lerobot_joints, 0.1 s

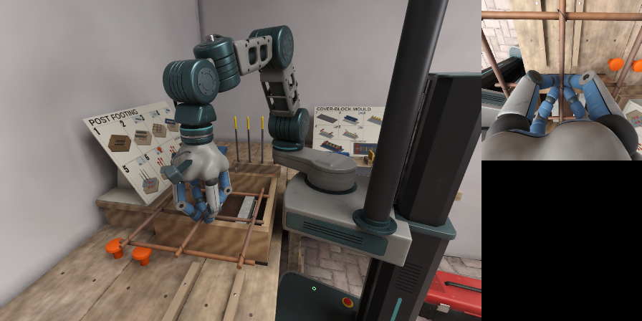R joints 17 -102 26 85 0 70 113, 262 376 198, 0 0 -100, 87 -49 0, 10, tips 0 -14 157, 14 0 157, 0 15 156, -15 0 157. Torso joints 593. Base. Camera 3 673 470, 46 -81 -37, -87 -48 -3
{"j1.pos": 17.4, "j2.pos": -101.7, "j3.pos": 25.7, "j4.pos": 84.6, "j5.pos": 0.2, "j6.pos": 69.5, "j7.pos": 113.2, "grip.pos": 6, "thumb_x.pos": 0.0, "thumb_y.pos": -13.7, "thumb_z.pos": 156.8, "index_x.pos": 13.5, "index_y.pos": 0.0, "index_z.pos": 157.5, "middle_x.pos": 0.0, "middle_y.pos": 15.1, "middle_z.pos": 155.9, "ring_x.pos": -15.1, "ring_y.pos": 0.0, "ring_z.pos": 156.7, "t1.pos": 593.2, "forward.pos": 0.0, "left.pos": 0.0, "turn_left.pos": 0.0}

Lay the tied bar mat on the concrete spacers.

{"j1.pos": 24.0, "j2.pos": -104.0, "j3.pos": 19.6, "j4.pos": 91.5, "j5.pos": 0.1, "j6.pos": 69.1, "j7.pos": 109.0, "grip.pos": 0, "thumb_x.pos": 0.0, "thumb_y.pos": 5.2, "thumb_z.pos": 145.6, "index_x.pos": -15.7, "index_y.pos": 0.0, "index_z.pos": 138.0, "middle_x.pos": 0.0, "middle_y.pos": -9.8, "middle_z.pos": 139.7, "ring_x.pos": 12.8, "ring_y.pos": 0.0, "ring_z.pos": 138.5, "t1.pos": 593.4, "forward.pos": 0.0, "left.pos": 0.0, "turn_left.pos": 0.0}
